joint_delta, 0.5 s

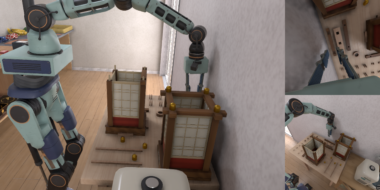R joints -9 70 -32 54 35 60 70, 710 -53 176, 7 0 -100, -100 1 -7, 32. Torso joints 431. Base. Camera 473 -1001 601, 0 91 -41, 100 2 4

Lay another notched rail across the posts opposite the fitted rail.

R536641526379509451520500 B500500500
